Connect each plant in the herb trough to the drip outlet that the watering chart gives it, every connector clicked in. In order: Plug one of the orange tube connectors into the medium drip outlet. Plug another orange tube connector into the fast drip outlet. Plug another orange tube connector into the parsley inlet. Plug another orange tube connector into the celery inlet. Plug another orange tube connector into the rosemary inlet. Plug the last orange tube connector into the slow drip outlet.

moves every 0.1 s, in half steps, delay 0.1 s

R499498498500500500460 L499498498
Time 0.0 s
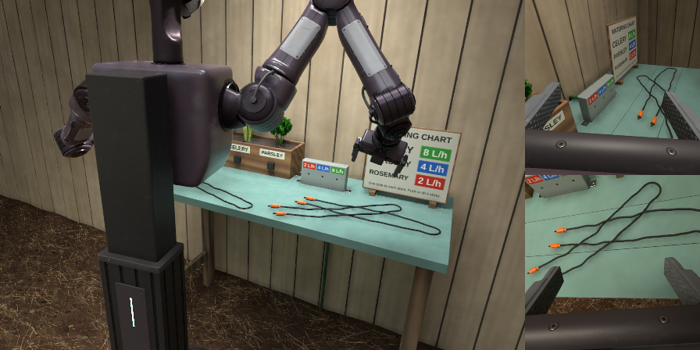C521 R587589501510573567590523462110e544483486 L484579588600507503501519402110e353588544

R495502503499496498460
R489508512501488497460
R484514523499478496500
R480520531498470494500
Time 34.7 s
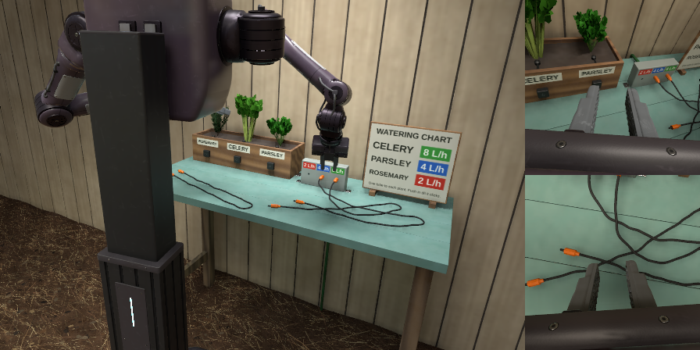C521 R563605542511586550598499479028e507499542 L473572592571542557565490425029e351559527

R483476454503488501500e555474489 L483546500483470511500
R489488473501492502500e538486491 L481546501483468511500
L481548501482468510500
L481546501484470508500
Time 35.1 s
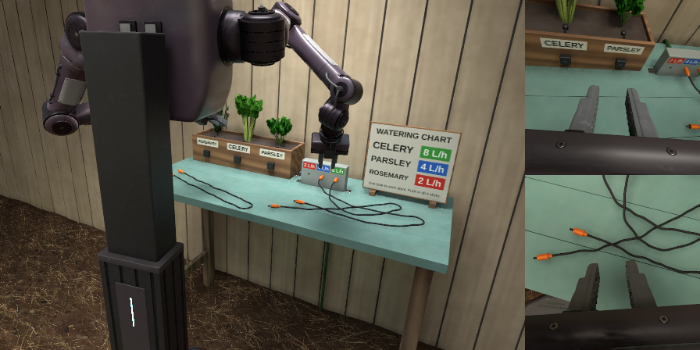C521 R560601534507585552599500487028e518494540 L470583593553555565582487444029e356564524

L480546499483470511500
L479546497483470511500
L481546496482470510500
L481546496482470510500
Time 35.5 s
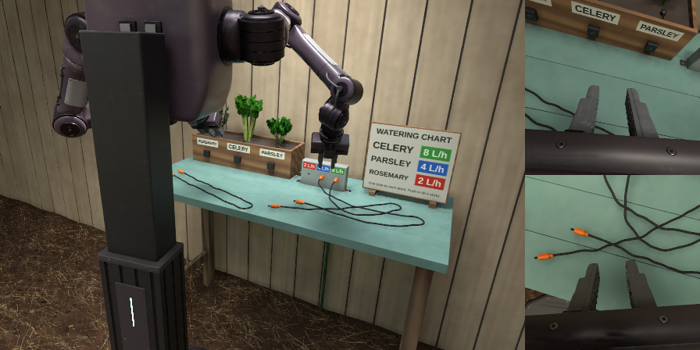C521 R559601534507585552599500487028e519494540 L465594593533567567593488466029e362566528

L479544495483470511500
L481544496483470511500
L481544496482468510500
L479544495482468510500
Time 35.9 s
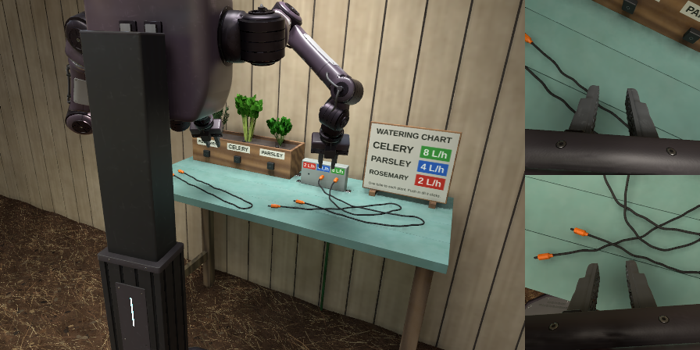C521 R560601534507585552599500487028e519494540 L461604593512577562599492490029e368566536

L481542493483472511500
L486534493487478509500
L488524493492482506500
L492510496495490503500
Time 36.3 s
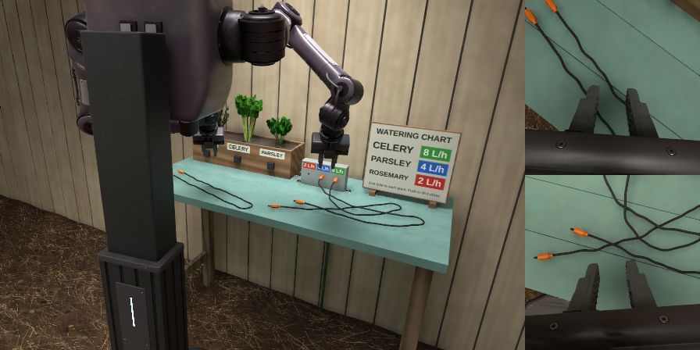C521 R560601534507585552599500487028e519494540 L458613592495584554599499510029e375567538

L497502499
hold
L499498498
hold
hold
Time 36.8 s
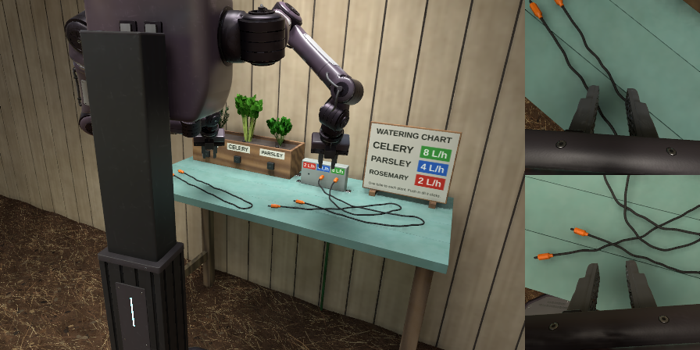C521 R560601534507585552599500487028e519494540 L457614592493585553599501513029e377567539

L498498497
L497496495
hold
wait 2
B500498500
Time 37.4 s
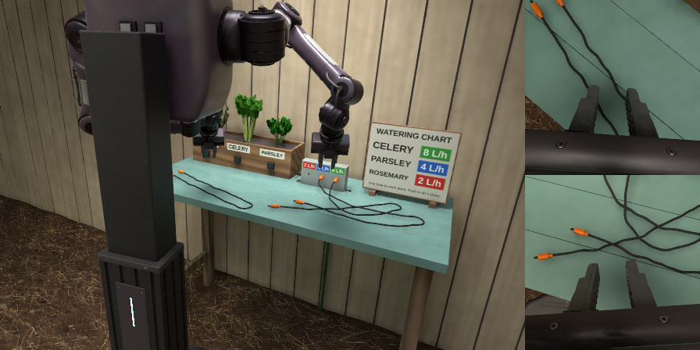C521 R560601534507585552599500487028e519494540 L457613591493585553599501513029e376567539

B500492500
B501483500
B501474500
L508498497500500500500 B501467500
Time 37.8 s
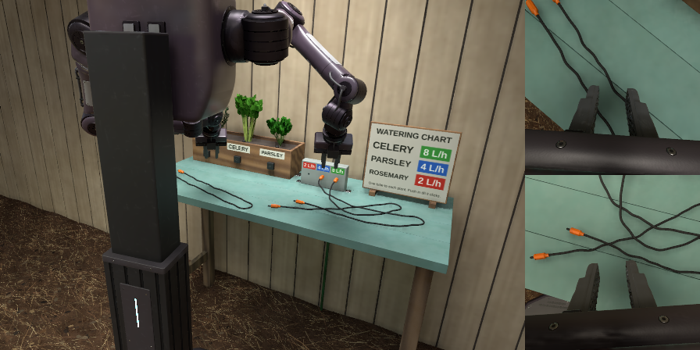C521 R563601533507585552599499487028e522494539 L461613590493585553599500513029e380567538

B501460499
B501453499
B501448500
B502444500
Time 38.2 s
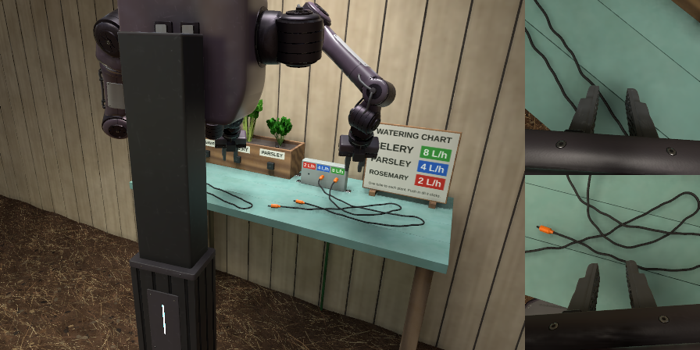C521 R582601527507585552599500487028e539494534 L480613585493585552599500513029e397567532

B502442500
B502441500
B502440500
B502441499
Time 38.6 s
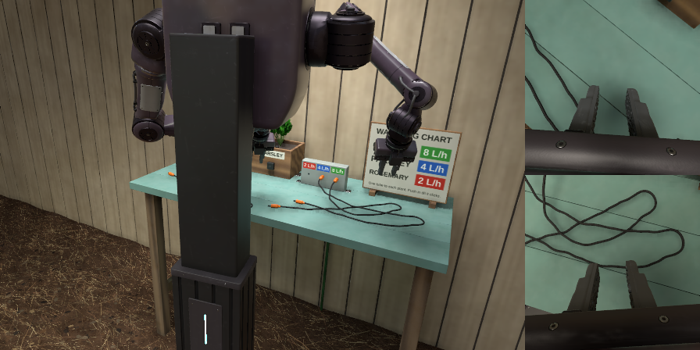C521 R608601520507585552599500487028e563494527 L505613578493585552599500513029e421568525

B501444499
B501448500
B502453500
B502459500
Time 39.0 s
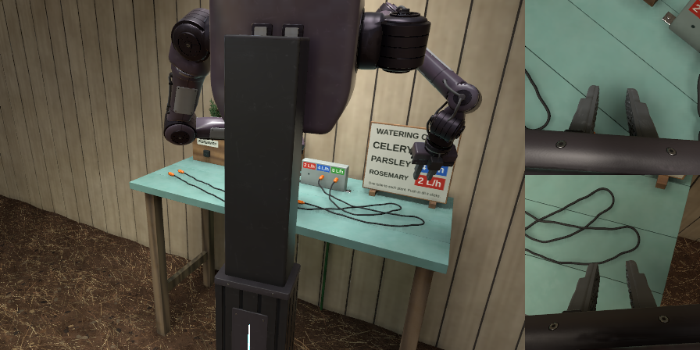C521 R629601514507585552599500487028e588494520 L527613572493585552599500513029e445567518

B501466500
B500474500
B500482499
B500491500
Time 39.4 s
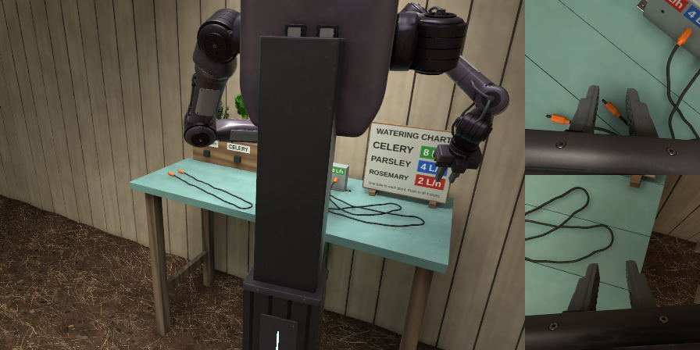C521 R645601509507585552599500487028e602494516 L543613567493585552599500513029e460568514

hold
hold
hold
hold
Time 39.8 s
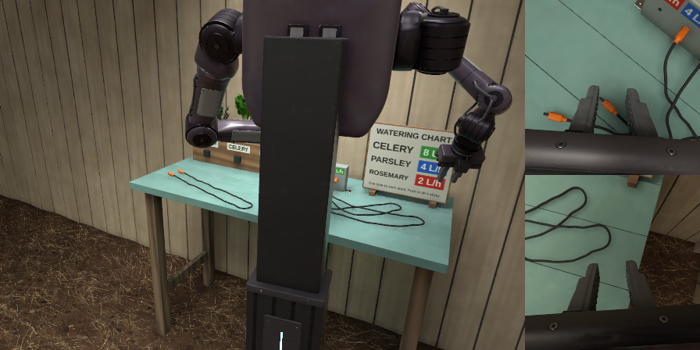C521 R645601509507585552599500487028e604494515 L543613567493585552599500513029e462568513

hold
hold
hold
hold
